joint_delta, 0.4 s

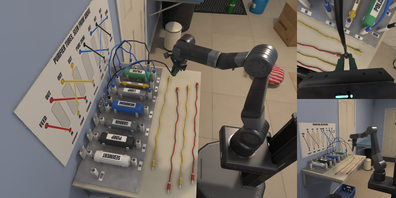R joints 25 26 72 5 72 -55, 518 -269 128, 19 0 -98, 47 -88 9, 13. Torso joints 325. Base. Camera 517 608 999, 11 -60 -79, -99 -17 0

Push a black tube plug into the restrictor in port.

R515492480636434510487
